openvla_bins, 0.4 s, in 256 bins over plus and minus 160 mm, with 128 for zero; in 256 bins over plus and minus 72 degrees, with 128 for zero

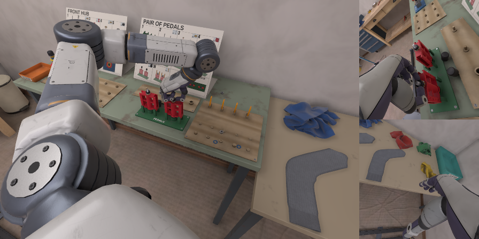R 574 303 96, 0 70 72, 74 -49 47, 96, tips 15 -12 123, 21 106 124, 4 106 125, -13 107 122, -28 104 102. L -25 -70 667, 0 70 72, 98 13 -12, 6, tips 17 -31 107, 18 -60 108, 7 -43 74, -10 -40 66, -21 -39 59. Base. Head 47 46. Camera 534, 0 -70 -72

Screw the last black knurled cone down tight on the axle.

128 128 128 128 128 128 255 128 128 128 128 128 128 128 128 128 128 128 128 128 128 128 128 128 128 128 128 129 0 130 107 117 132 144 116 129 128 125 128 128 125 129 128 125 128 128 128 128 128
